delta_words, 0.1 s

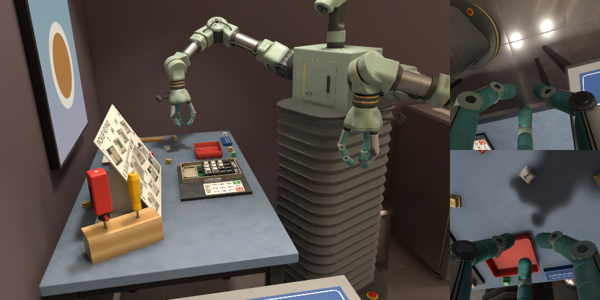R -197 467 1577, 7 99 -8, 61 3 79, 30, tips 0 -23 146, 20 11 146, -20 12 146. L 342 397 942, 0 100 0, 40 0 -91, 25, tips 0 20 147, 18 -10 147, -18 -10 147. Base. Camera 1446, -1 35 94, 100 4 0

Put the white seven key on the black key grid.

R left 42 down 24 away 4 tipnear 2 ccw 26 tipleft 2 open 1t500500500i500500500m500500500 L right 0 tipaway 0 close 1t500500500i500500500m501500500 B500500500
